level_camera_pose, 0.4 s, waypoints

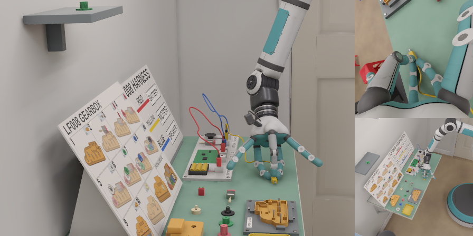R 222 503 1401, 2 78 -63, -2 63 78, 5, tips 0 -9 144, 109 -35 132, 9 8 145, -8 8 145, -109 -35 133. Camera 521, -1 24 97, 100 4 0
R555626600502578437498563578005t500500500i500500500m500500500r500500500l500500500

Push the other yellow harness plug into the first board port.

R556625600502577437498563577000t500501500i491503507m496499499r504498498l508503506
